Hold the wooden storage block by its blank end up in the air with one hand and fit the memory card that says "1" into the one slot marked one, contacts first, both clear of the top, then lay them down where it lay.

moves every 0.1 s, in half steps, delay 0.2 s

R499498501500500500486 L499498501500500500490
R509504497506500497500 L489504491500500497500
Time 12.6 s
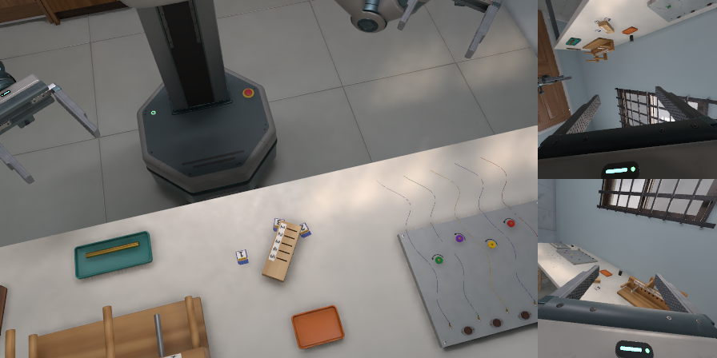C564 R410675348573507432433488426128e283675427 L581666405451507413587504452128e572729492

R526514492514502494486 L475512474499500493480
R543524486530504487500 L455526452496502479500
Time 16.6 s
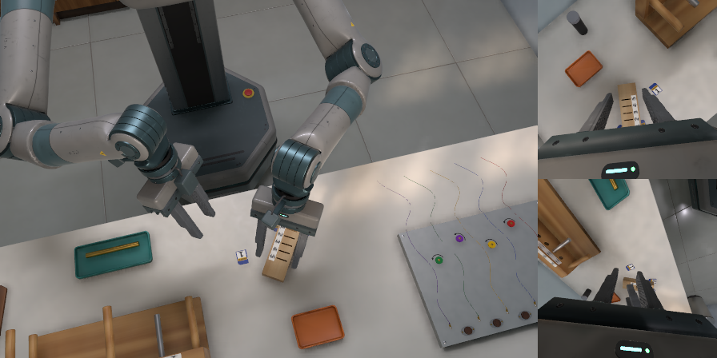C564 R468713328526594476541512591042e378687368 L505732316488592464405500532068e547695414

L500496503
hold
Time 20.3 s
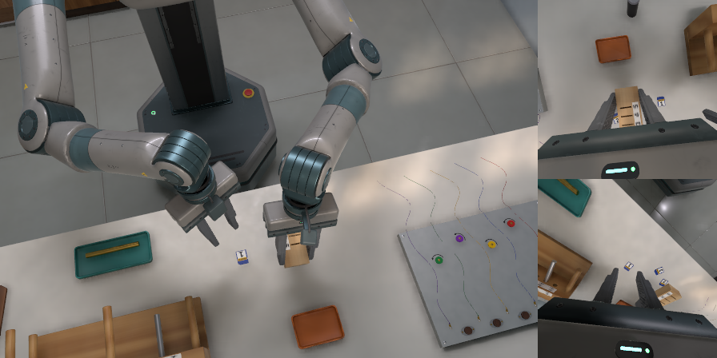C564 R479720325512599489577498564042e400681368 L517725315499597476405492469049e544684408

R518526496514542509500 L558464519511430497500e500454489
R514530497513542510500 L559464517509428497500e506448489
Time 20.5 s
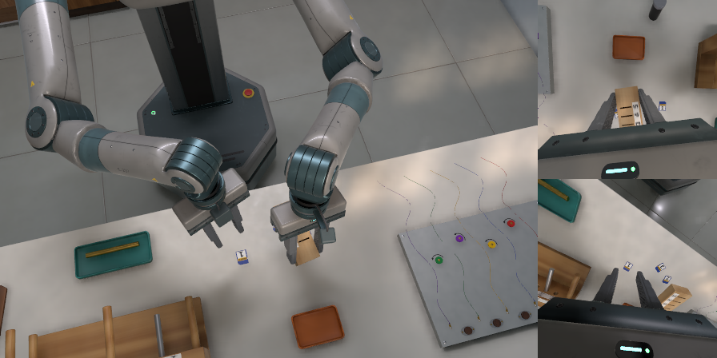C564 R481722325509599492584497554042e404680369 L522722317503598480413492451049e544682408

R510534501513542510500 L561464519507428496500e510440490
R506540503508534509500 L558464519506430494500e506444492
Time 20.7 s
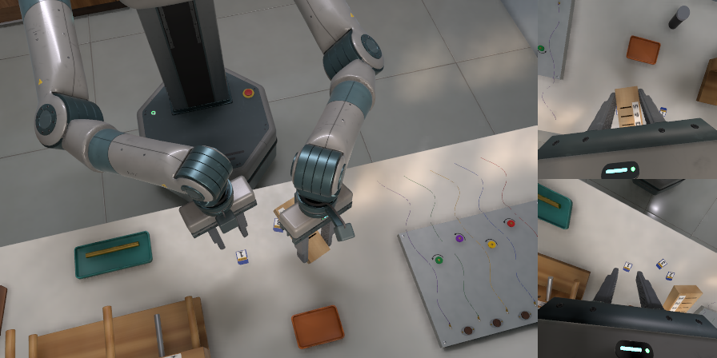C564 R483724324506600495590497543042e409679370 L527719318507598484425494434049e545678407

R503546503506526506500 L554464517506434494500e501446493
R499548501503516503500 L549466516503442494500e500454492
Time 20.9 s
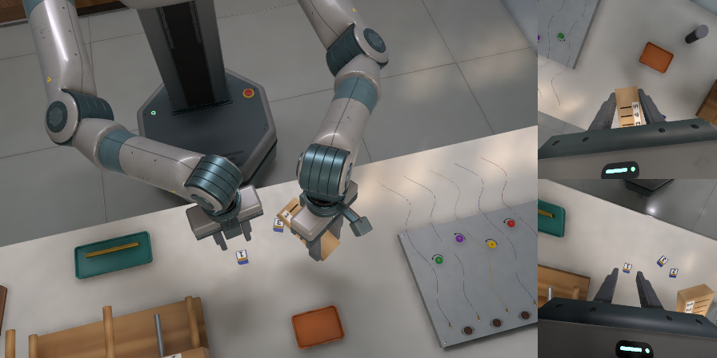C564 R484727324502600498595498533042e413679372 L532717319511599488440497420049e547673407

R497544503501508501500 L545468514501452496500
R497532503 L542472512500464494500
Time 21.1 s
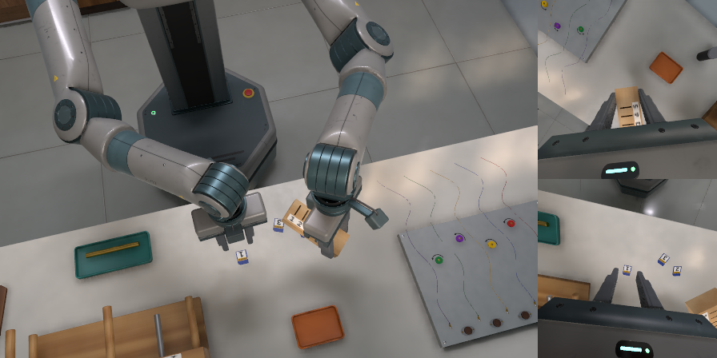C564 R484731324501600500597499526042e415680373 L536714320515599491455499411049e547669406

R499520501 L535476510500478497500
R499510501 L523482509500488497500e501480499
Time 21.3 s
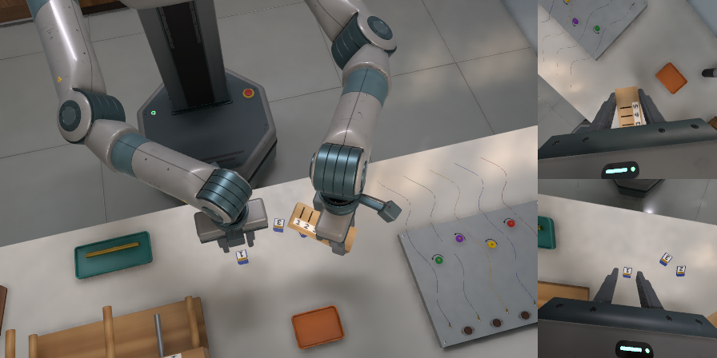C564 R484735324500600500597500524042e415682373 L540712321517598494468500405049e548667406

Le500482497
hold
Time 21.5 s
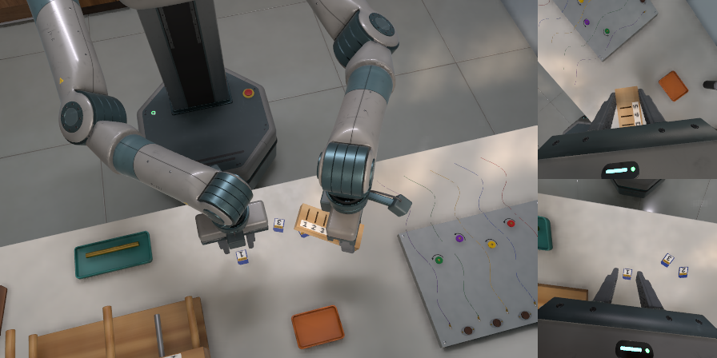C564 R484737324500600500597500524042e415682373 L543710322518598495474500404049e549666406

hold
hold
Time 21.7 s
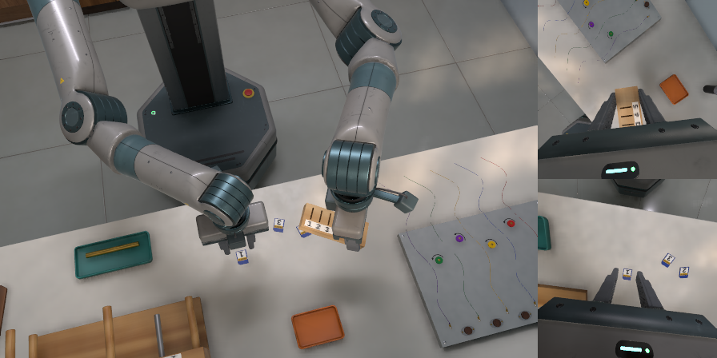C564 R484737324500600500597500524042e415682373 L544710322519598495475500403049e549665407

hold
R497498503
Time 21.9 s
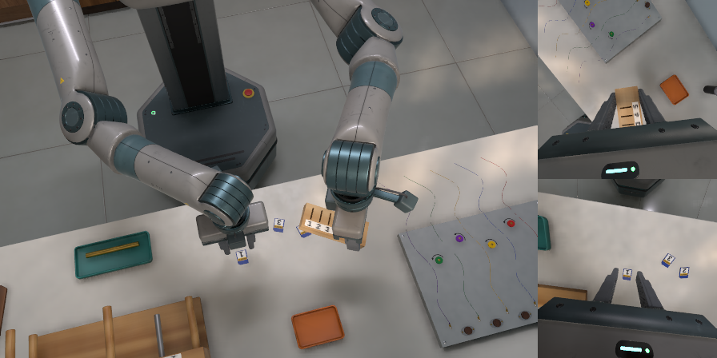C564 R484737324500600500597500524042e415682373 L544710322519598495475500403049e549664407

hold
R494498503 L496496501
L494496503
hold
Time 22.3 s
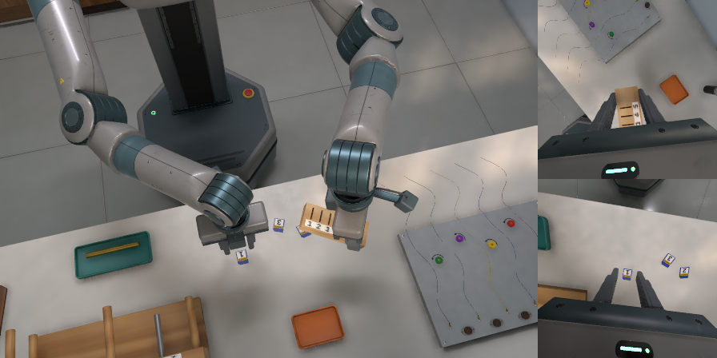C564 R484737324500600500597500524042e415682373 L544710322519598495475500403049e549664407

hold
hold
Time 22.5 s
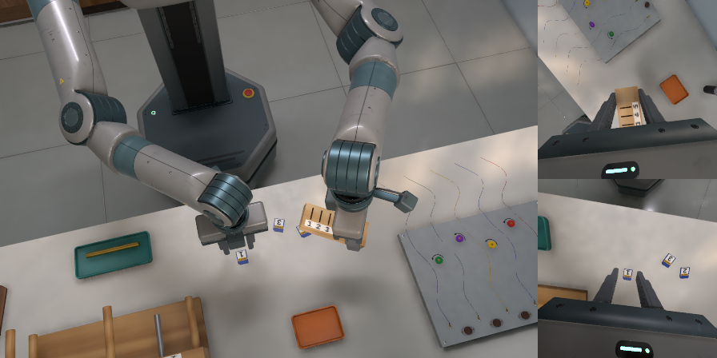C564 R484737324500600500597500524042e415682373 L544710322519598495475500403049e549664407

hold
R499510504
R500522506
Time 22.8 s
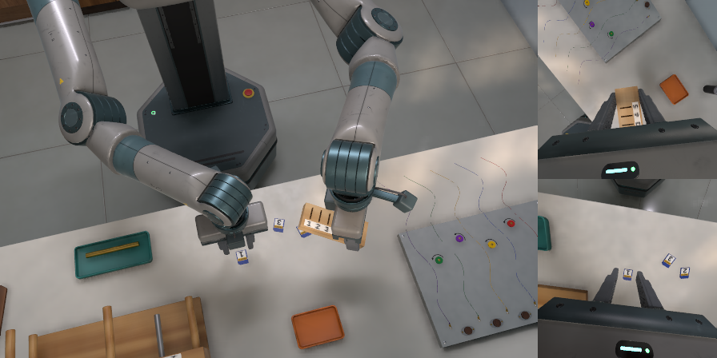C564 R484737324500600500597500524042e415682373 L544710322519598495475500403049e549664407

R501534507
R503540506
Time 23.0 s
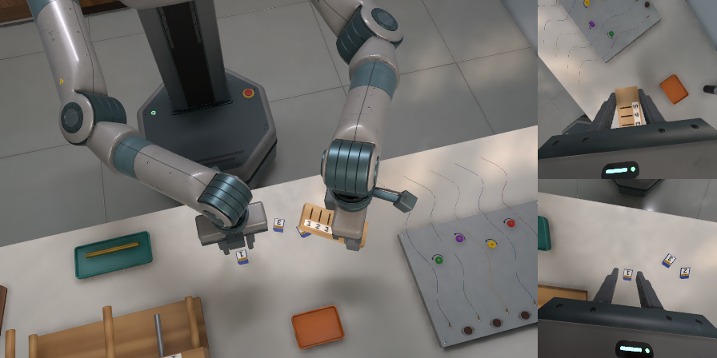C564 R484739324500600500597500524042e415683374 L544710322519598495475500403049e549664407

R501538504
R501532504
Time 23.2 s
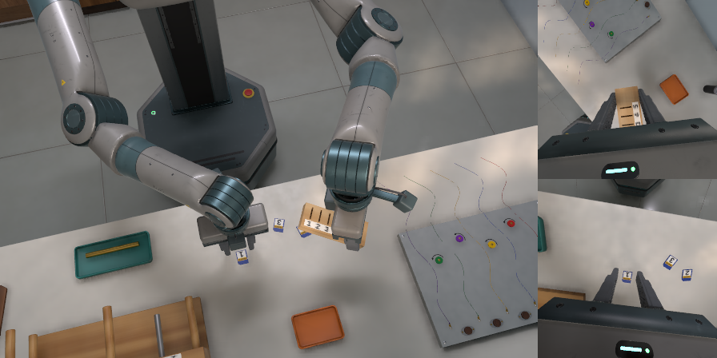C564 R484741325500600500597500524042e415684374 L544710322519598495475500403049e549664407

R501520504
R500512503
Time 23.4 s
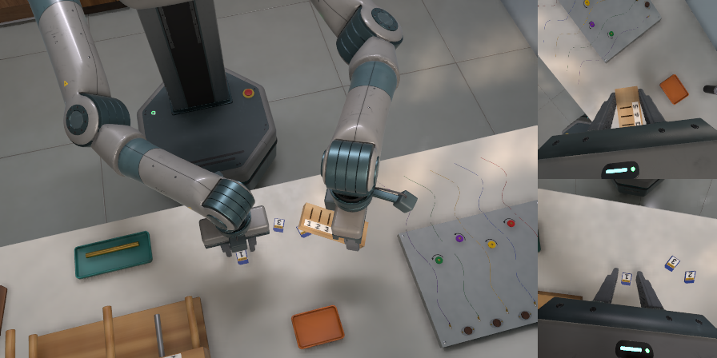C564 R485745325500600500597500524042e416686375 L544710322519598495475500403049e549664407

hold
R499504501500502500500
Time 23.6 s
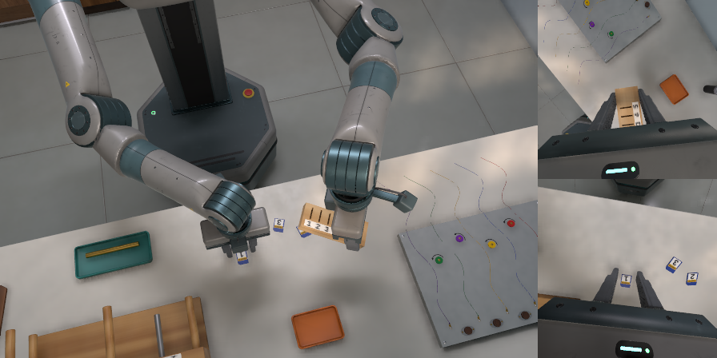C564 R485746325500600500597500524041e416687375 L544710322519598495475500403049e549664407

L499498501
hold
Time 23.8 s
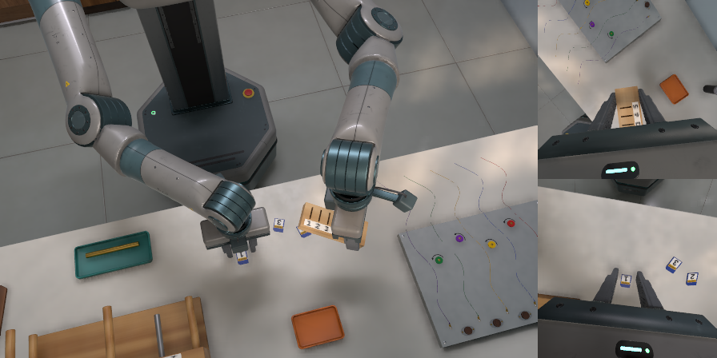C564 R485746325500600500597500524041e416687375 L544710323519598495475500403049e549664407

hold
R499504501499500501460
hold
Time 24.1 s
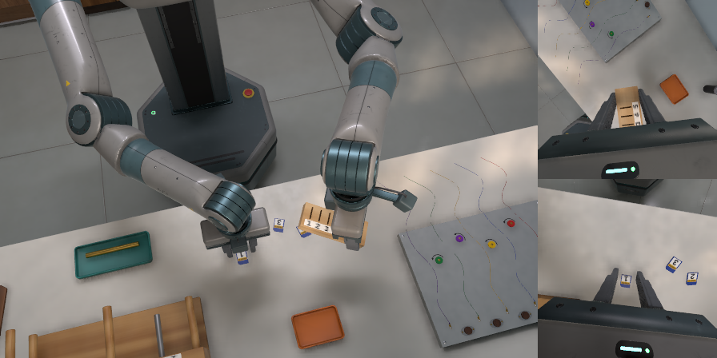C564 R485746325500600500597500523041e416687375 L544710322519598495475500403049e549664407

hold
R497504503
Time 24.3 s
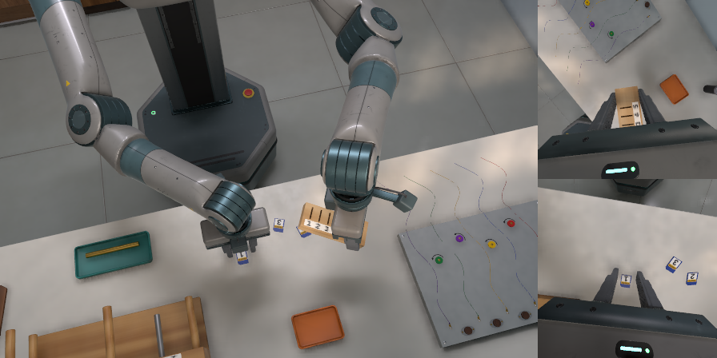C564 R485746325500600500597500523023e417687375 L544710322519598495475500403049e549664406

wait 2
R497486503 L496500499499498501500
R497464503500502497500 L493502496499496501500
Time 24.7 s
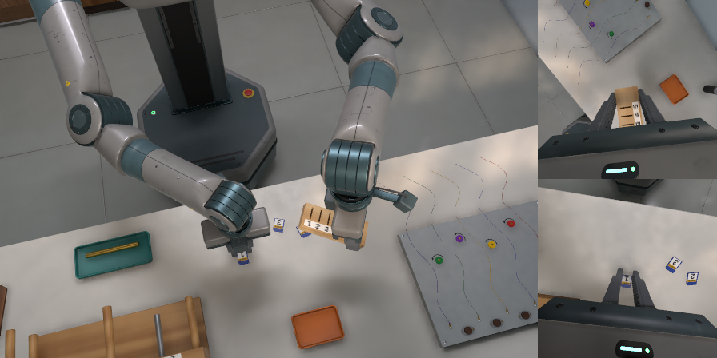C564 R485746325500600500597500523023e416687375 L544710322519598495475500403049e549664407

R501440501500514489500 L492504494497494503500
R507422501503528477500 L490504493497492503500
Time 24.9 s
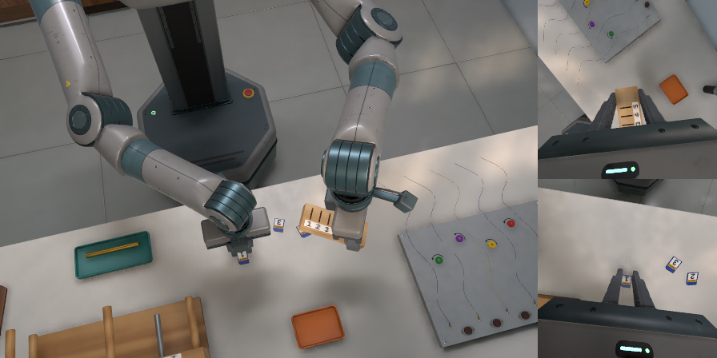C564 R485745325500600500597500523023e416686375 L544710322518598495476500403049e549665406

R514416500507544468500 L489506491496488504500
R521414496512554458500 L486508489494486506500
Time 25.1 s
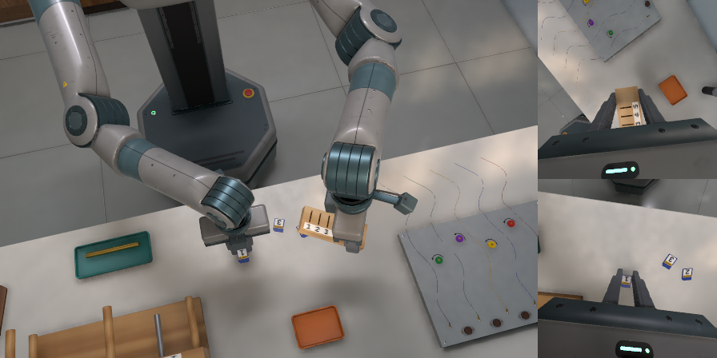C564 R486739325505600500598496517023e414686374 L543711321518598495478499403049e548665406

R527414493516560453500 L487510487493484507500
R530414490520564449500e459516493 L487510487493484507500
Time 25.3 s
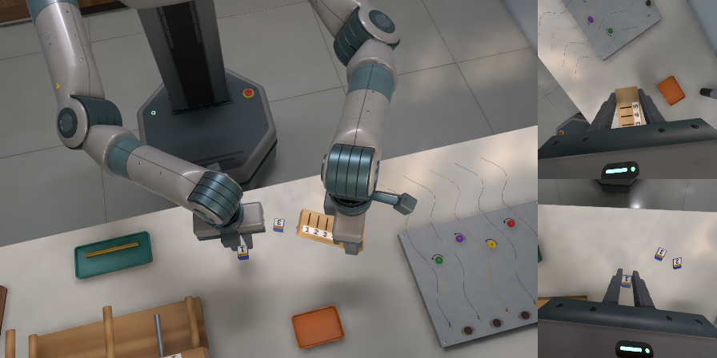C564 R487734325512599501599488507023e412686373 L543711320517598494480498402049e548665406

R534414489526564449500e469516497 L487510487493484507500
R534414486529562449500 L487510487493484507500
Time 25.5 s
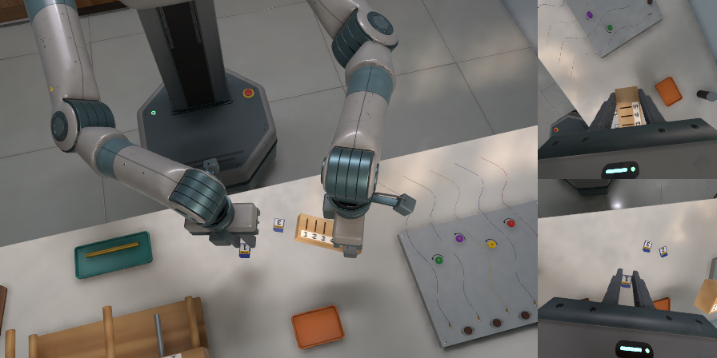C564 R490726324529596502595472484023e407688372 L542713319515599493486495401049e547666405

R537412486534560449500 L487510487494484508500
R537412486538556451500 L487510487494484508500
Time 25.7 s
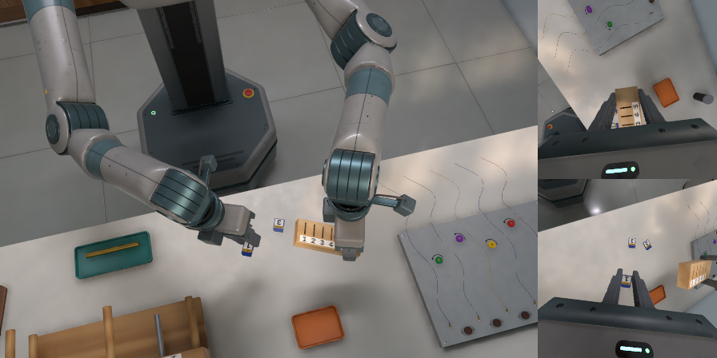C564 R492721323539592503588463470023e405689372 L541713318514599492490494401049e547666405

R540414486541554451500 L487508487494484508500
R545416486544552451500 L487508487493484507500
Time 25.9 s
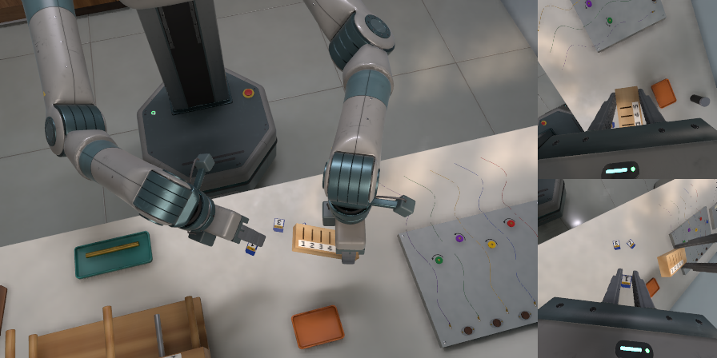C564 R496712321555583504572455447023e403691373 L540715316511599491496491400049e545667405

R551418486550548451500 L489508489494484506500
R557422486553544451500 L489508489494484506500
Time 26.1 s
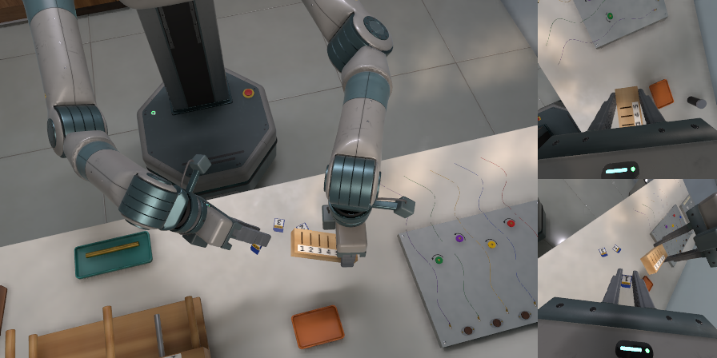C564 R500705320567574505557454432023e404693373 L539716315510599490500490401049e545667405

R564430488555542451500 L490508490496486507500
R571440489557538452500 L492508491497490506500
